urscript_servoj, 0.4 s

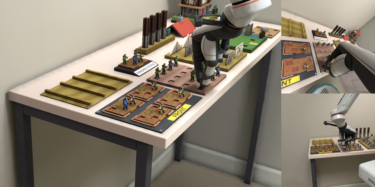R joints -27 11 131 -71 60 111, 499 60 39, 2 -5 -100, 50 -86 5, 0, tips 21 52 176, 23 80 179, 9 62 100, -14 57 89, -30 56 80. Torso joints 464. Camera 427 1264 501, 18 -90 -40, -98 -22 5
servoj([-0.4681, 0.1901, 2.2866, -1.2421, 1.0489, 1.9440])
rq_move(255)
set_thumb([0.021, 0.052, 0.176])
set_index([0.023, 0.080, 0.179])
set_middle([0.009, 0.062, 0.100])
set_ring([-0.014, 0.057, 0.089])
set_little([-0.030, 0.056, 0.080])
set_torso([0.464])

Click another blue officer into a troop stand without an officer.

servoj([-0.5036, 0.1385, 2.2140, -1.1909, 1.1645, 1.8076])
set_thumb([0.022, 0.055, 0.175])
set_index([0.024, 0.075, 0.177])
set_middle([0.009, 0.062, 0.098])
set_ring([-0.015, 0.058, 0.087])
set_little([-0.030, 0.056, 0.079])
